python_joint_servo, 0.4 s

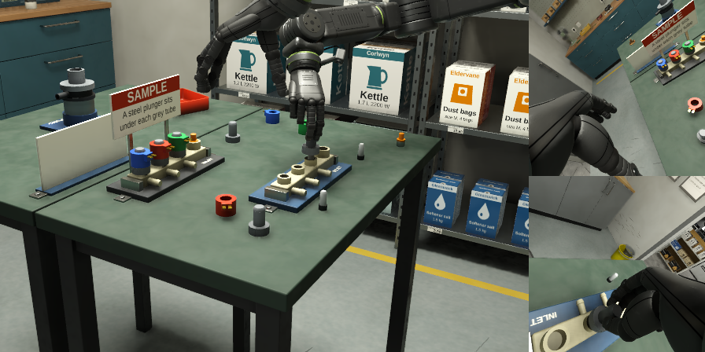R joints 68 26 -79 82 104 -69 -65, 487 -8 94, 0 3 -100, -38 93 3, 11, tips 13 28 104, 20 51 105, 5 51 105, -8 36 47, -18 35 43. L joints 126 76 -121 117 74 -62 45, 505 333 260, 0 0 -100, -100 0 0, 81, tips 13 10 103, 18 -89 104, 3 -90 105, -11 -90 102, -24 -88 86. Torso joints 789. Base. Camera 262 1067 447, 26 -89 -37, -96 -29 2
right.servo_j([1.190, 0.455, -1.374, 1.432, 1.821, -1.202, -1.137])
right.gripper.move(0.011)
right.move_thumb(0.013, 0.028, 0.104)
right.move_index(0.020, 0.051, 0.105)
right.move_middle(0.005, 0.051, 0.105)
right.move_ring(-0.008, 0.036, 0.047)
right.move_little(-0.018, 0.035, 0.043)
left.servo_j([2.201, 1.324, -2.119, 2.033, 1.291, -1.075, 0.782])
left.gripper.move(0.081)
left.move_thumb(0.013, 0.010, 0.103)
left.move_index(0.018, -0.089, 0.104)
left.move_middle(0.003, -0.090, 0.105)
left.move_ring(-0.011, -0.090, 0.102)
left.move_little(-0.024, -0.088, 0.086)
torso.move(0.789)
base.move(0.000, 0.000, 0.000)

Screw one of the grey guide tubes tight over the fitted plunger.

right.servo_j([1.155, 0.451, -1.381, 1.414, 1.800, -1.171, -1.147])
right.gripper.move(0.000)
right.move_thumb(0.016, 0.048, 0.096)
right.move_index(0.019, 0.041, 0.101)
right.move_middle(0.005, 0.042, 0.101)
